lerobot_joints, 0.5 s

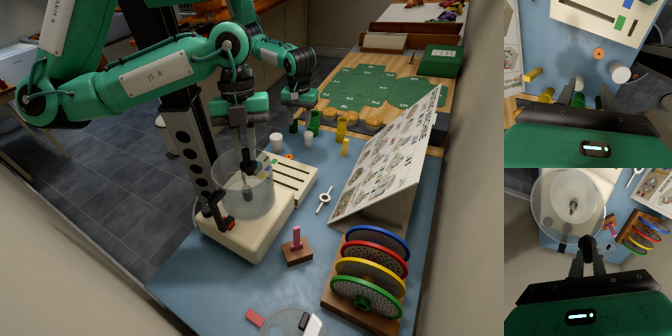R joints -35 33 17 136 22 -103 92, 263 -458 301, 4 -26 -96, 99 14 0, 17. L joints 10 -5 -56 86 6 -96 129, 362 -113 147, 0 0 -100, -96 29 0, 48. Torso joints 945. Base. Camera 387 -826 628, -22 69 -69, 98 18 -13
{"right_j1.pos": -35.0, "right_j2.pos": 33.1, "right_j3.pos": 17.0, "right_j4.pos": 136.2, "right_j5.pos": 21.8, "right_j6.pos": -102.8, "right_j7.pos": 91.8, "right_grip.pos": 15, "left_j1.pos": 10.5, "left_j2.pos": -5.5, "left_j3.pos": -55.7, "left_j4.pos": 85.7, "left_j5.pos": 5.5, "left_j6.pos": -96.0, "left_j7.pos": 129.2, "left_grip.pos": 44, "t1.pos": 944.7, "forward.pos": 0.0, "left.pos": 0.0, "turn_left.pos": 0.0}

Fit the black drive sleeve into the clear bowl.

{"right_j1.pos": -39.6, "right_j2.pos": 28.7, "right_j3.pos": 10.8, "right_j4.pos": 138.6, "right_j5.pos": 14.0, "right_j6.pos": -100.2, "right_j7.pos": 96.4, "right_grip.pos": 0, "left_j1.pos": 10.5, "left_j2.pos": -5.6, "left_j3.pos": -55.7, "left_j4.pos": 85.6, "left_j5.pos": 5.5, "left_j6.pos": -96.0, "left_j7.pos": 129.2, "left_grip.pos": 44, "t1.pos": 944.5, "forward.pos": 0.0, "left.pos": 0.0, "turn_left.pos": 0.0}
